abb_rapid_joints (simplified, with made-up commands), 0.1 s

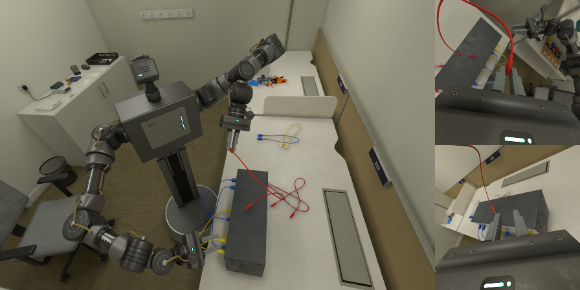R joints 76 31 -76 74 -42 29 -98, 650 -56 339, 9 91 -42, 88 -26 -39, 26. L joints 145 46 -112 132 -45 15 -9, 453 151 552, 39 -51 -77, -38 -85 36, 12. Torso joints 810. Base. Camera 925 -137 1127, -63 31 -71, 52 85 -9
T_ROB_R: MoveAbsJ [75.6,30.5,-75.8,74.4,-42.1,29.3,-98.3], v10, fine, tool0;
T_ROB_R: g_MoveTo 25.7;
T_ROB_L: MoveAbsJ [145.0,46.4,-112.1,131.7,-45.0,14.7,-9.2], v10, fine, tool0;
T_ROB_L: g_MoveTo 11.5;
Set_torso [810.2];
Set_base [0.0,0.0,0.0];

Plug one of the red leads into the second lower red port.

T_ROB_R: MoveAbsJ [80.1,27.2,-77.6,66.2,-45.0,38.9,-100.1], v400, fine, tool0;
T_ROB_L: MoveAbsJ [140.3,41.2,-116.1,132.6,-45.9,0.5,-29.7], v300, fine, tool0;
T_ROB_L: g_MoveTo 0.0;
